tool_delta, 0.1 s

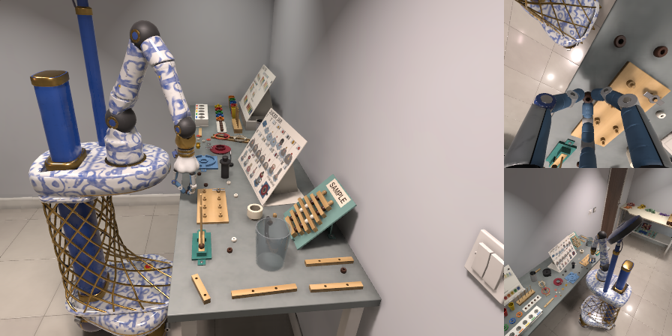R -209 649 1078, 0 100 0, 99 0 15, 12, tips 0 -15 145, 12 7 145, -12 7 145. Base. Camera 701, 2 45 89, 100 -5 0

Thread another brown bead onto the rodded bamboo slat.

R466504454500500491488t500506498i491496496m509496496 B500500500
